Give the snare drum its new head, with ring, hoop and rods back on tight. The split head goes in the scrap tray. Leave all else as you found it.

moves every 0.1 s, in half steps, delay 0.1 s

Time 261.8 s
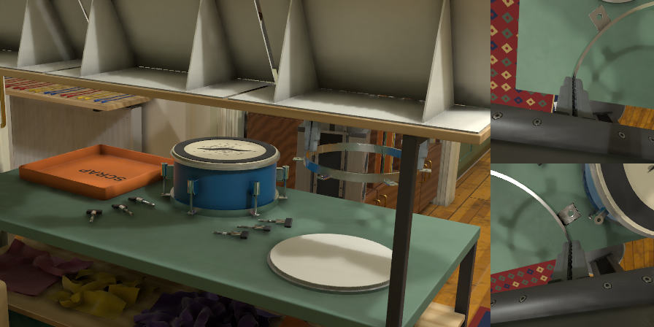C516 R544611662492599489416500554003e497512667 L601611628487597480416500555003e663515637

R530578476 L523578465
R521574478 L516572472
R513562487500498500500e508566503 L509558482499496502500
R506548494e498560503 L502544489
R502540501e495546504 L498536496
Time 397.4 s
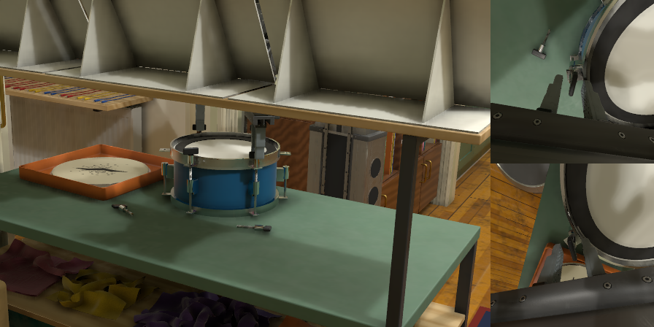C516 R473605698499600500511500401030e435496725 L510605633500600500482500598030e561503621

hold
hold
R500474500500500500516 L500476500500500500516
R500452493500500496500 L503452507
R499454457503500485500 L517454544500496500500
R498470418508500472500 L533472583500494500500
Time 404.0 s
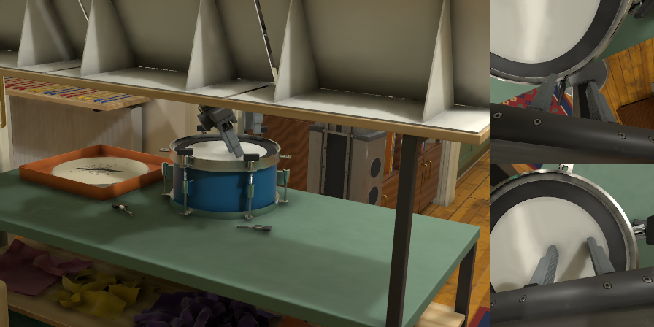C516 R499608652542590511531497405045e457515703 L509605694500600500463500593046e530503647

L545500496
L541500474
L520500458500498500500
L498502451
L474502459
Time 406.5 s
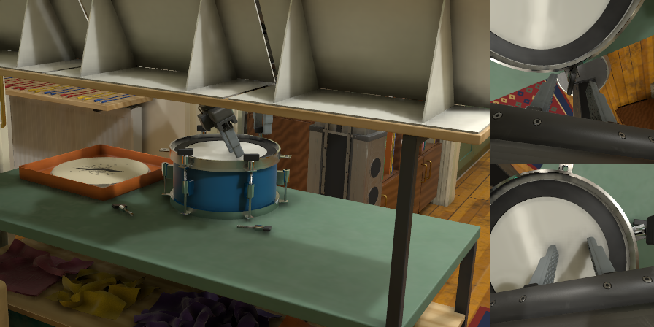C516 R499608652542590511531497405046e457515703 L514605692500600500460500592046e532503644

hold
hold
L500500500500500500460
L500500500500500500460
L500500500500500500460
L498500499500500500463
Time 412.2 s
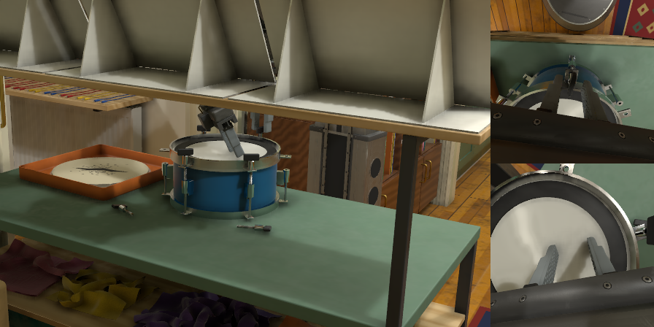C516 R499607652542590511531498405046e457514703 L513602692500600500575500434030e533496646

R467468552530566509500 L504474453500444500500e541474469
R458480561536582511500 L505484441500430500500e544482464
R455484563538584510500 L504486438500428500500e544492462
R456484565538584510500 L504486438501428498500
R459482564538584510500 L504486438500428500500
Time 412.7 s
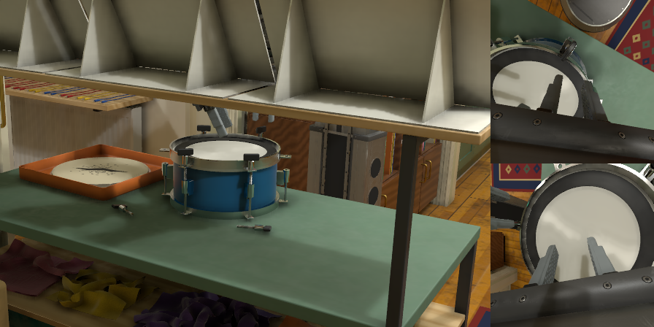C516 R490597665541591510474522406046e442510714 L514594680500600500597500478030e543489638

R462482563537584512500 L506484439498430499500
R463484562537582512500 L505486441498432499500
R467490555536584514500 L500492441500432500500
R474496545534584517500 L495498442500436500500
R483502534529584521500 L490504441500440500500e522506484
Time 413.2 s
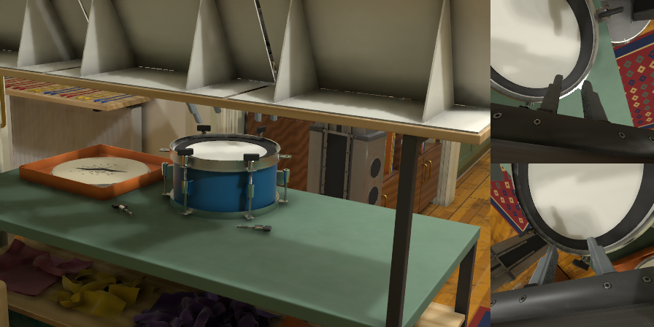C516 R480593682538592509415539464046e427511729 L515591663500600500590500543030e555489629

R492506528527586524500 L490508441500442500500
R498508522524586525500 L489512443500444500500
R497510519520586525500e509486494 L486514444497444501500
R498510518515586524500e513472491 L485514443497446501500
R498508518513588525500e512480489 L485514443500446500500
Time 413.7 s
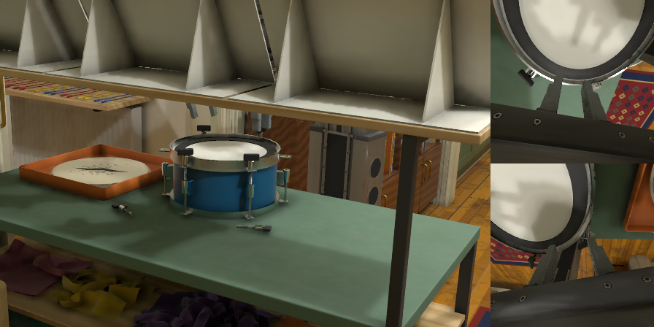C516 R477595689524597506413519546046e425512732 L512593647500600500554500584030e560493625

R497508519509590523500e515476488 L486514444500446500500
R497510519508590522500e517476485 L486514444499446502500
R497510519503590521500e515484484 L485514445499446502500
R498508518500584519500e522476481 L486514448500450500500
R500504512499554513500e520474484 L490508467498468499500
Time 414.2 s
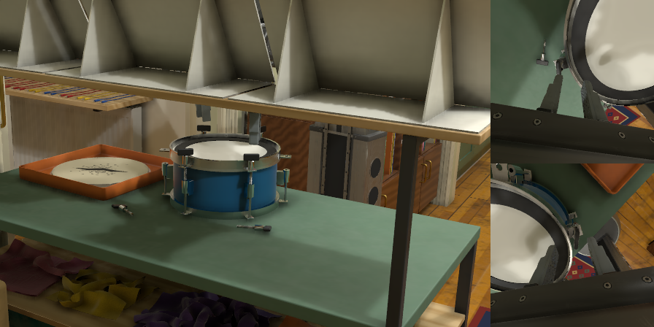C516 R476598694505600501475500597046e429506729 L508597632500600500505500600030e562499621

Re510486492 L498502489
hold
hold
hold
hold
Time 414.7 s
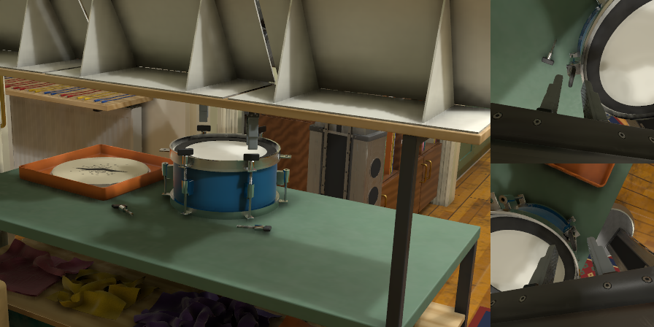C516 R476598696500600500498500600046e431502727 L507598628500600500491500600030e561501621

hold
R501500498 L500500500
hold
hold
hold
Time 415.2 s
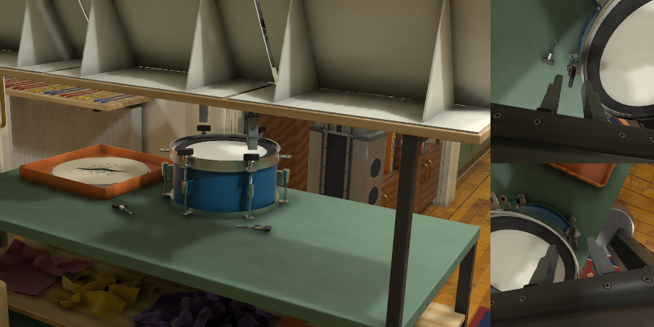C516 R476598695500600500498500600046e431503727 L507598628500600500491500600030e561501621

R500526500 L500526500
R501546503 L499546502
R499536502 L497536501502500501500
R498512499
L502500501
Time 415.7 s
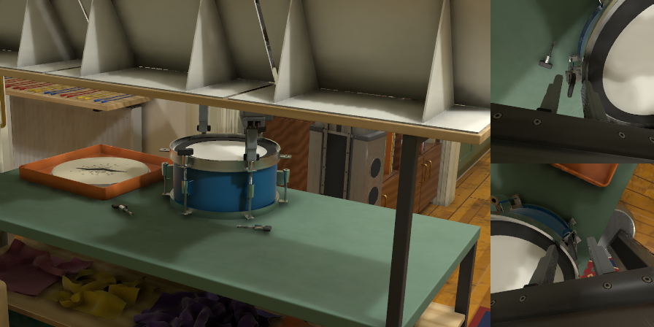C516 R476605695500600500498500600046e431508725 L506605627500600500491500600030e560506621

L503498502
hold
hold
R500500500500500500460 L498500499500500500470
R500500500500500500460 L500500500
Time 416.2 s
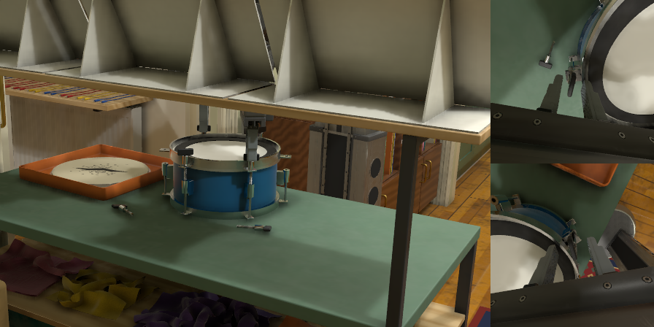C516 R476605695500600500498500600046e431508725 L506605628500600500491500600030e560506620

R500498500500500500460
R502498501500500500467
R500500500
hold
R500500500500502500500
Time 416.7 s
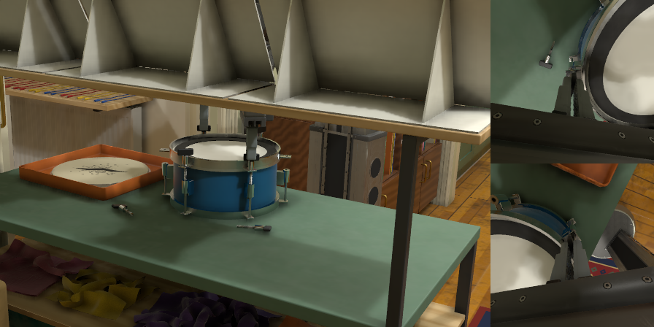C516 R476605696500600500498500600006e431508725 L506605628500600500491500600006e560506620

hold
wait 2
R497500501500462500500 L502500504500462500500
R496500502500422500500 L505500508500422500500
R498500503501400498500e501490503 L505500508500400500500
R497500505501398498500 L503500509500398500500
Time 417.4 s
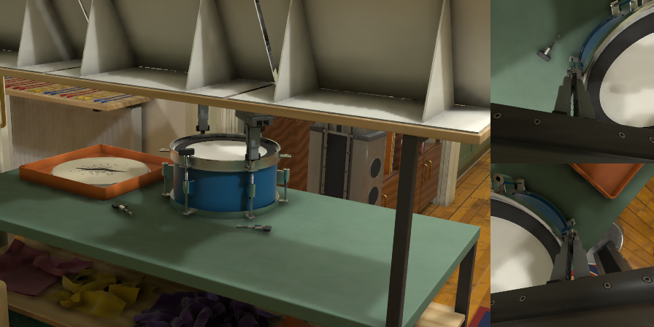C516 R475605696499600500463500593006e431508726 L507605628500600500457500590006e561508620

R497500505501398498500 L502500511500398500500e506514494
R496500507501400498500 L502500511502398501500
R496500507500400500500e501490503 L503500514502398501500e506514494
R497500505500402500500e502490501 L503500514500402500500e500500500
R496500507500404500500 L503500514500402500500
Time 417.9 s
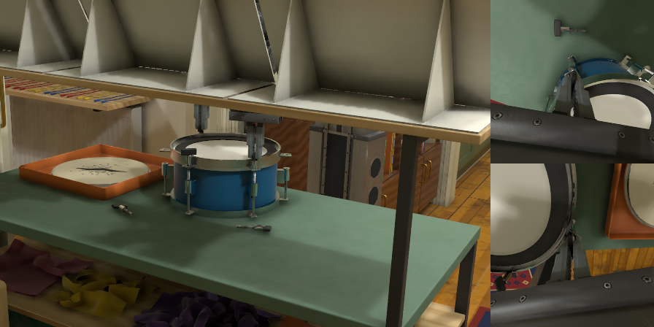C516 R474605696500600500403500525006e431505726 L509605630500600500402500519006e563512618

R496500507500404500500 L504500517502402501500e504504498
R494502506500402500500 L502500516502402501500e499494502
R495502504500408500500 L503500514502410501500e499496502
R495502504500444500500 L501500513502444501500
hold
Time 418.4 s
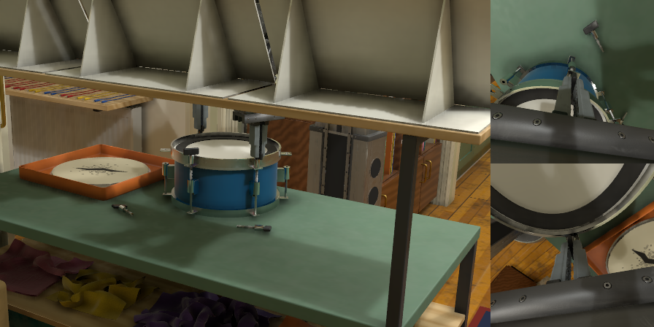C516 R474605697500600500418500443006e431503727 L510605632500600499421499438006e564511618

hold
hold
R498502503500500500524 L497500505502500501524
hold
L497500505
hold
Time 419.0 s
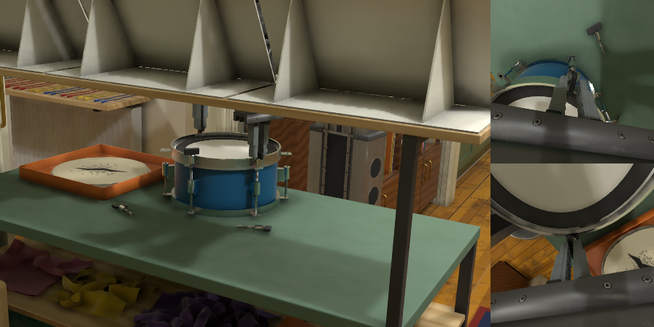C516 R474605697500600500420500440006e431503727 L510605633500600500424500435023e564511618

hold
R501498498
hold
hold
hold
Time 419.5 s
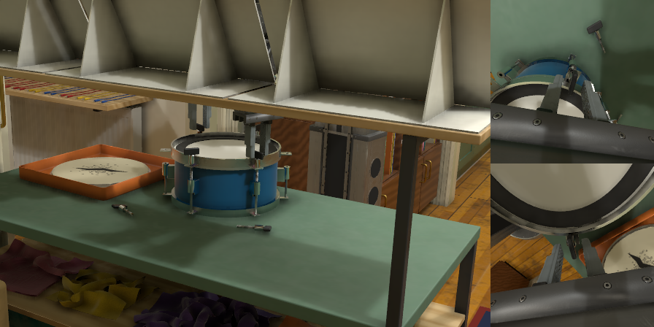C516 R473605698500600500420500441030e431503727 L510605633499600500424500435030e564511618

R500474500500500500516 L500476500500500500516
R500452493501498498500 L503452507500506500500e502454508
R502454456502484489500 L510454540500534500500e495442516
R505470415504468479500 L519472574500566500500e489456517
R503478392505460474500 L522482588500582500500e484468518
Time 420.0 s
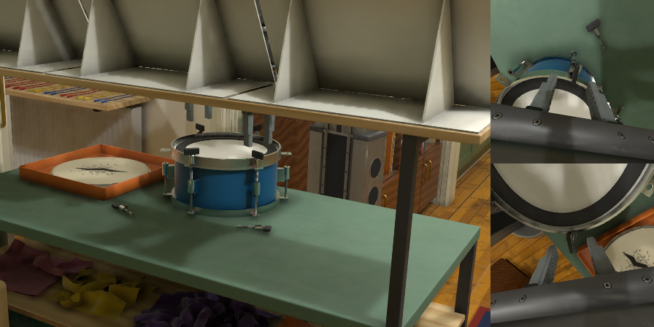C516 R473597693503600501423503437046e431498729 L511597636499600500417500444046e564504619

R501480387500460474500 L522482588501584498500
R502478390497460475500 L524482589501584498500
R506478394496458473500 L524482592500584500500
R517484406491454473500 L518486590500584500500
R532492423487450475500 L513496584500584500500e454486535
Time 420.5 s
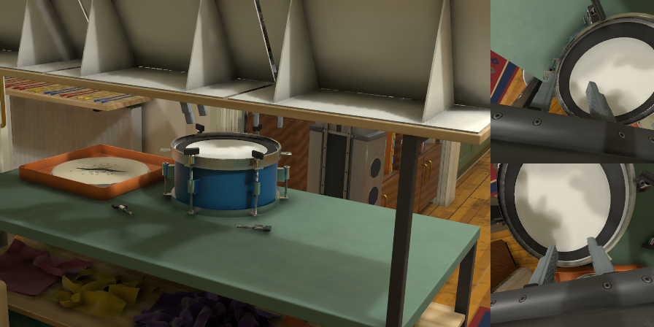C516 R474591664526596508455519413046e442500717 L517592660500600500402500518046e558496625

R555506445482442479500 L502510578501584498500e447494538
R575518468477436480500 L495520571501582498500
R594528487471430482500 L488528566500582500500
R597530501470432483500 L487530561500576500500
R563518505480458490500 L492518538502546501500
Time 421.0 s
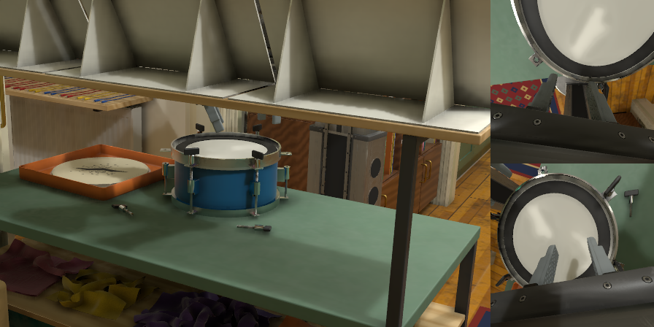C516 R491594651540591511513506401046e455505706 L517596681500600499444500583046e543496635

R522504502 L497506512502516501500
hold
hold
hold
hold
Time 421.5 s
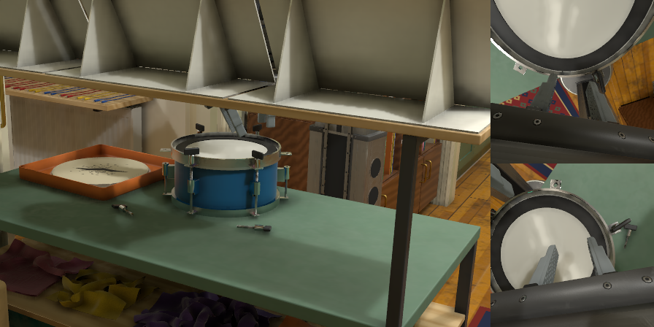C516 R499596652542590511531497405046e457506704 L516598685500600500463500593046e539499638

hold
R499500502
hold
hold
hold
R502526501 L502512501
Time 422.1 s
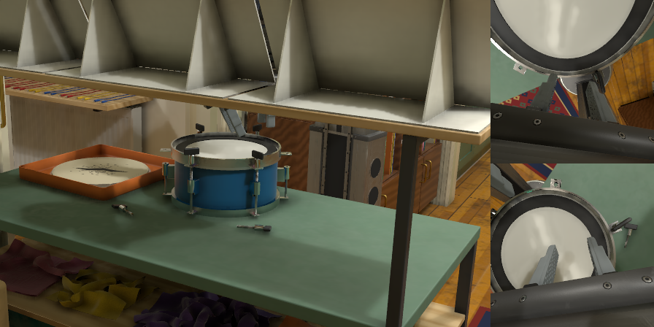C516 R499596652542590511531497405046e457506705 L516598685500600500462500593046e539499638

R502550501 L503526499
R500556500 L501532498
R497548498 L497528498
R500534500 L478516498
R502520501 L460504500
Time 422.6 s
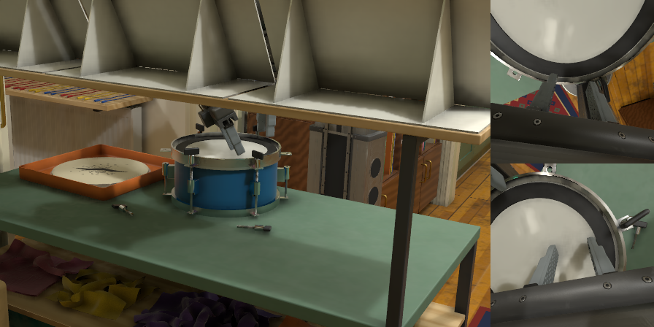C516 R499608652542590511531497405046e457513703 L515605685500600500462500593046e538504637

R500510500 L458498518
L467500536e467498536
L488500545e469496537
L511500545
L532498535
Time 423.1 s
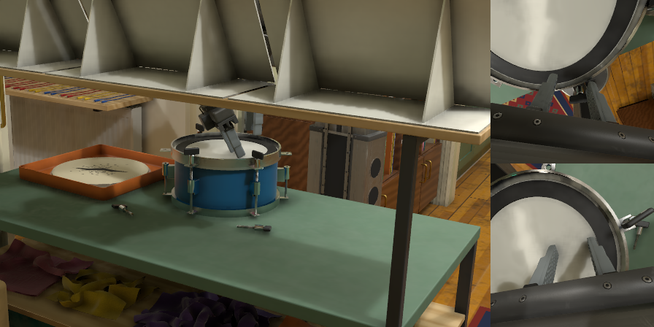C516 R499608652542590511531498405046e458515702 L508605692500600500462500593045e531505644

L545498519
L548500495
L541502477
L526502478
L511500490
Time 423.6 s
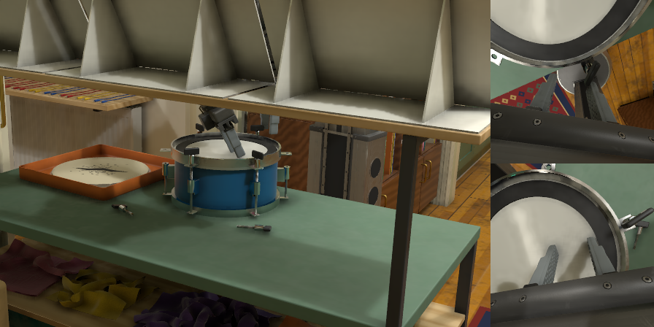C516 R499608652542590511531497405046e458515702 L519605693499600500462500593046e532505643

hold
R500510500498498499500
hold
R500510500
hold
hold
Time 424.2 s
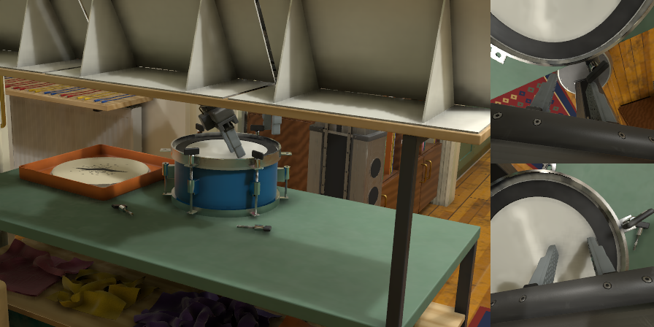C516 R499608652542590512532498405046e458515702 L520605693500600500462500593046e533505642

L497500498
hold
hold
L499502497
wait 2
L495500475
L487500454
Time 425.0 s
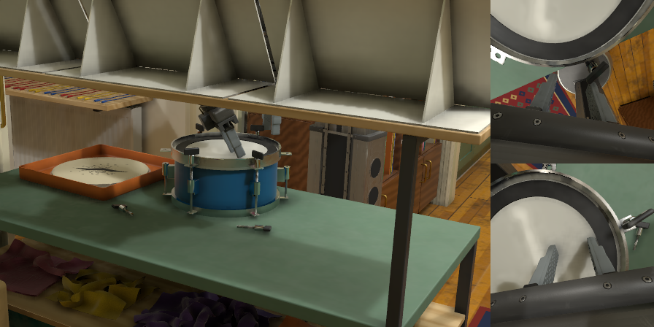C516 R499608652542590512532497405046e458515702 L519605693500600500463500593046e533505642

R500510500 L473500454
L458500469
L450500492
L451500514
L466500535e467496541
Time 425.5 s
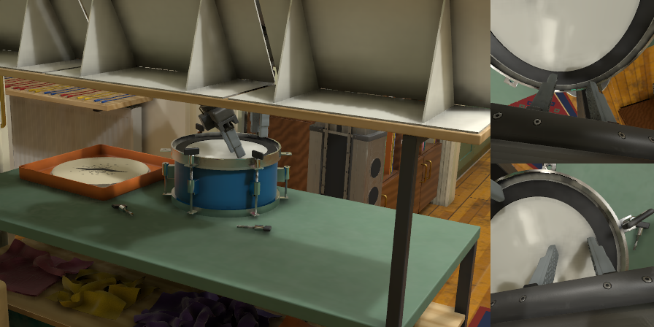C516 R499608652542590512532498405046e458515702 L511605686500600500462500593046e536505638

L487500546
L512500544
L534500532
L549502517
L550502499501500498500
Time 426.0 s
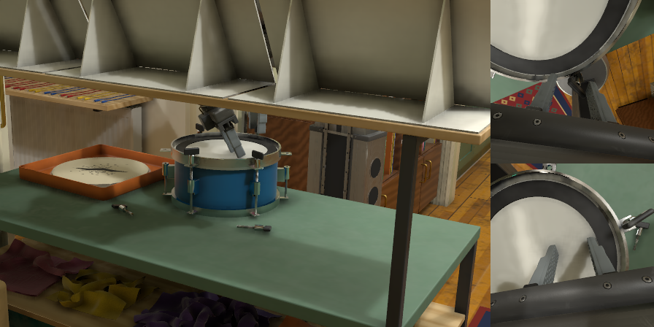C516 R499608652543590512532497405046e458515702 L512605695499600500462500593046e530505646

L540500475
L524500456
L496500450
L473500457
L456500472
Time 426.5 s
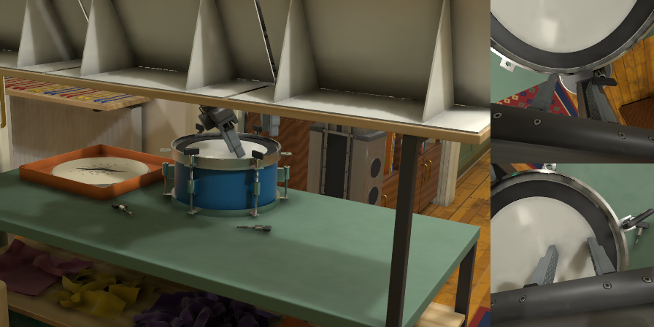C516 R499608652542590512532498405046e458515702 L518605688500600500462500593046e536505639

L448502488
L454502513
L466500535
L490500546
L513500546e476496530
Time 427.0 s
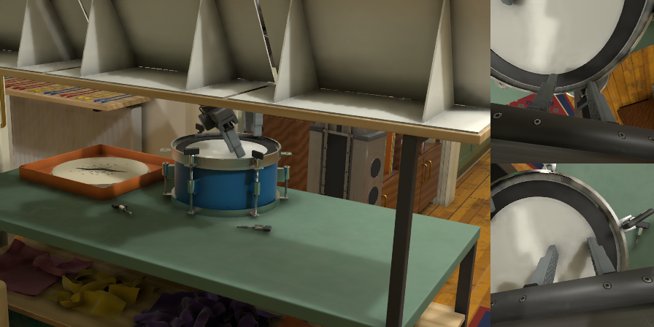C516 R499608652542590512532498405046e458515702 L508605690501600500462500593045e533506642

L535500534
L546500518
L548500495
L542500472
L522502455
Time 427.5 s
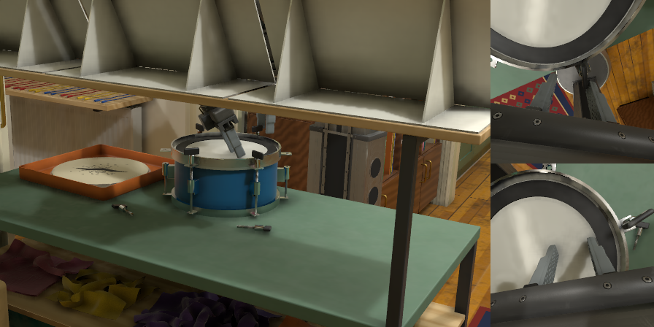C516 R499608652543590512532497405046e458515702 L517605695500600500462500593046e531505644

L497502448
L474500455
L457500470
L448500493
L451500516
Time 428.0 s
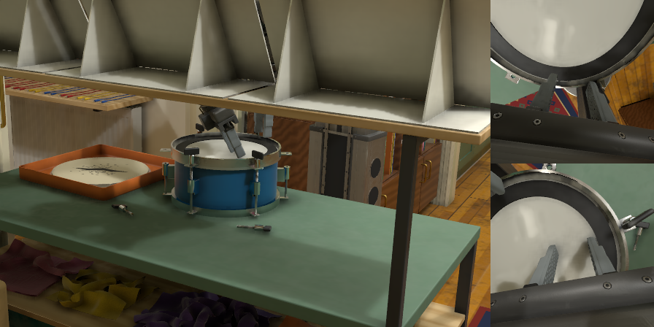C516 R499608652542590512532498405046e458515702 L513605685500600500462500593046e537506637

L467500536
L489500547
L514500545e478496531
L535500530
L546500513
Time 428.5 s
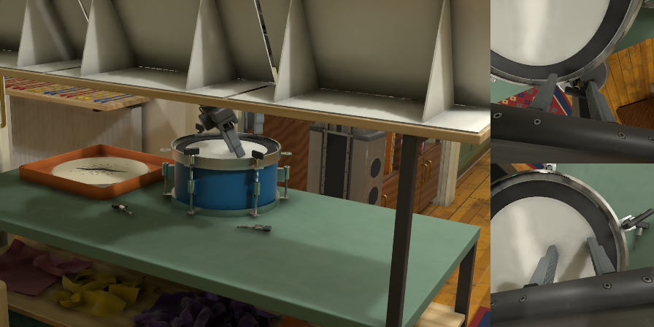C516 R499608652543590512532497405046e458515702 L510605695500600500462500593046e530506645

L548500500
L532502494
hold
hold
L499500497
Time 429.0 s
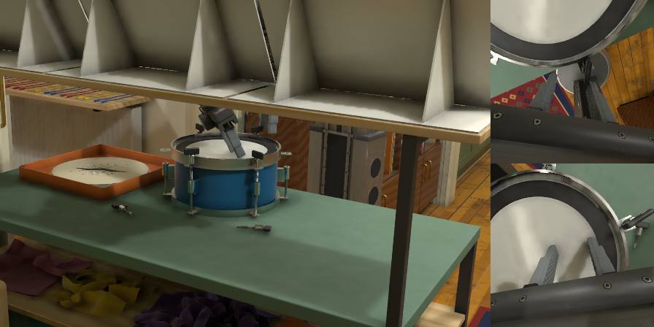C516 R499608652542590512532497405046e458515702 L518605695500600500462500593046e531506644

R500504500 L499496497
R500478500 L499474497
R493448496498500503500 L493452493497500501500
R463438476491502518500 L450460470488500507500
R430450457485502535500 L406484447480500513500
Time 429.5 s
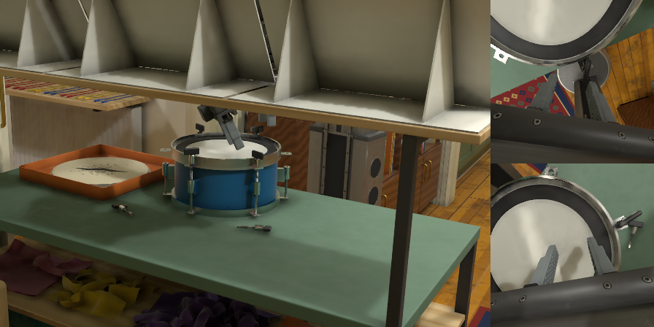C516 R497602651540591510531497405046e458511703 L516598693499600499462501593046e533501644

R411476446483500541500 L383512434474500514500e473496535
R406494440481502545500 L386532434474500514500
R406502440476502549500 L428548456484500511500
R414504445471502548500e521500490 L475554484
R451528466486502529500e509538487 L498540499
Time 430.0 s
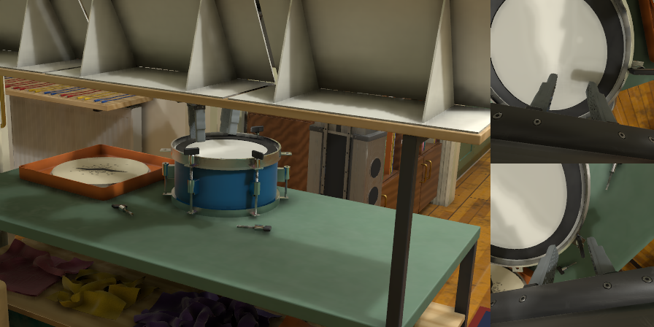C516 R474597636501600491532492406046e467500701 L492605680489598481461514591046e527502651

R479554491503500507500e507564481 L502524501
R476544515508498498500 L500512500
R463518531
R478502545500498500500 L500508500
R503500554
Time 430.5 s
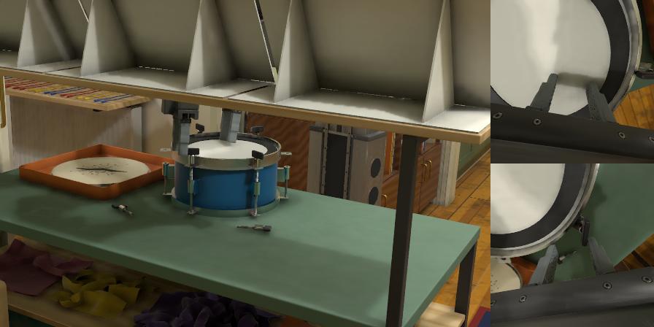C516 R465605637494599491533493406046e465508700 L492608680488598481461513591046e526506651

R530500543500498500500
R547500523500496500500
R553500496
R544500471503498499500
R521500452
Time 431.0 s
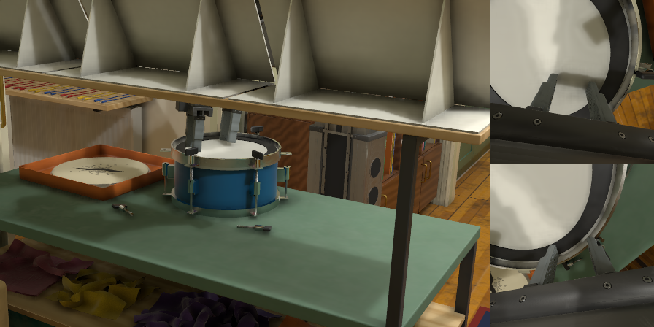C516 R474605643494599491535493407046e462504703 L492608680488597481461513591045e526506651

R497500448500496500500
R489500465
hold
R498502496498500499500
hold
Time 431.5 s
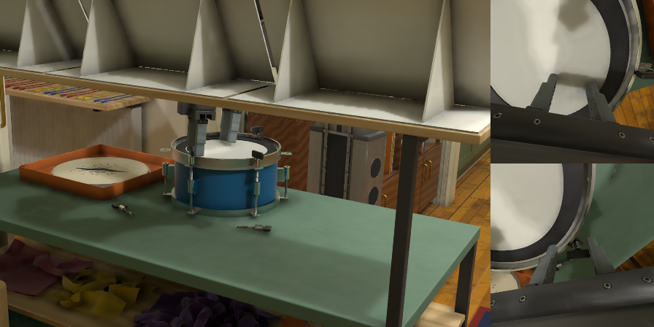C516 R475605635494599491537494407046e470508698 L492608680488597481461513591045e526506651

R494500498
R475500491
R454500490500498500500
R448500507
R454502530500498500500
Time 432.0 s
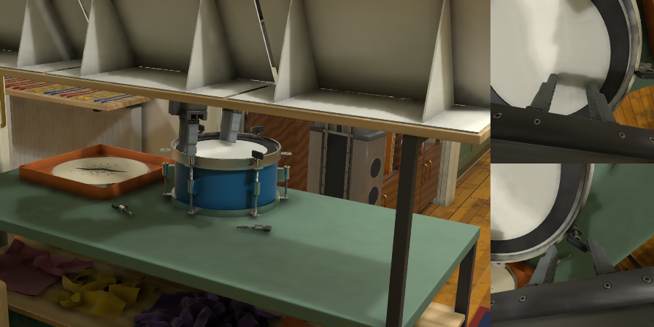C516 R469605634495599491538493408046e469509698 L492608680488597481461513591046e526506651

R482500546500498500500
R510500551502498501500
R536500540
R549500520500496500500
R550500492
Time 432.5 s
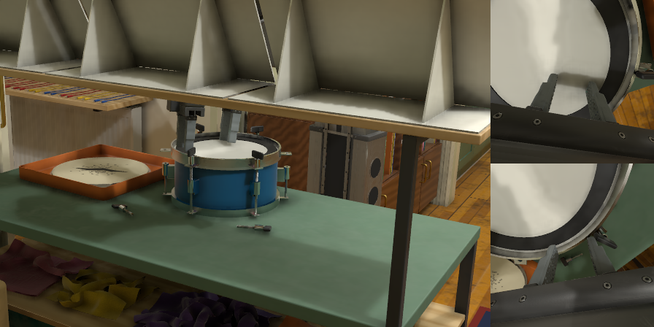C516 R470605644495599491539494408046e460504703 L492608680488597481461513591045e526506650

R540500467
R515500450501498498500
R489500447500496500500
R461500461500496500500
R446500480
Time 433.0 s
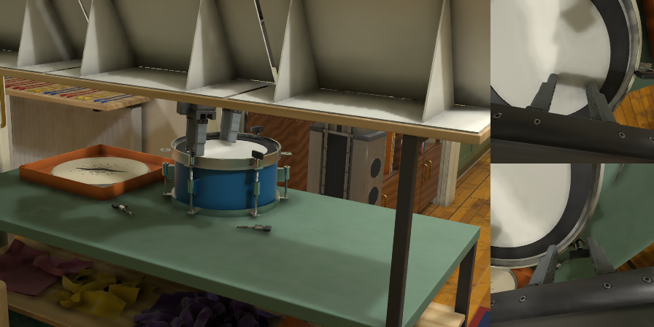C516 R474605635495600492542495409046e469507698 L492608680488597481461513591046e526506651

R445500508497498501500
R458502535
R489500547500498500500
R515500550502496501500
R539500535
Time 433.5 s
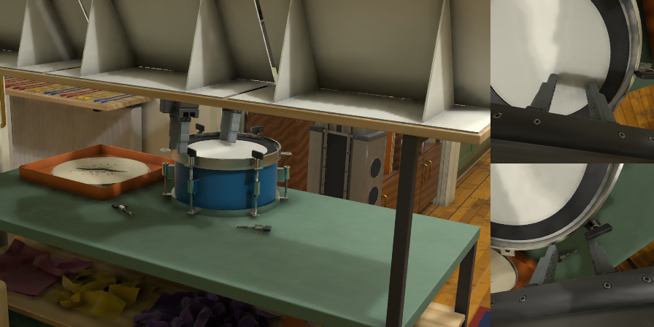C516 R465605641495599491544494410046e462505702 L492608680488598481461513591045e526506650

R551500516
R549500486501496498500
R536500462500496500500
R508500450
R479500451500498500500
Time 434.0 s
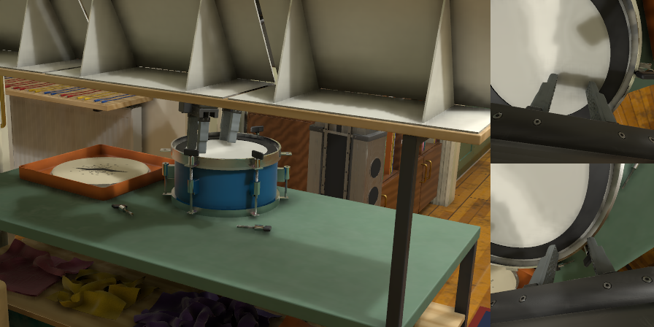C516 R476605639495599491546495411046e466504700 L492608680488597481461513591045e526506651

R455502466500496500500
R443500485
R448500514
R464500541500498500500
R495500549
